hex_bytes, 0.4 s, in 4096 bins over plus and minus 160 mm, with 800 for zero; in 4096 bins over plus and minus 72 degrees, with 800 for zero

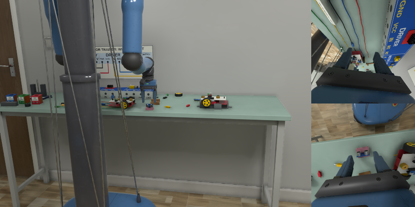R -52 411 1711, 1 100 5, -99 0 16, 59. L -437 316 1960, 42 89 -18, 55 -9 83, 65. Base. Camera 1270, -1 24 97, 100 3 0

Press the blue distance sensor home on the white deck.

8028059228008007F95E08008008008008008004F8800800800
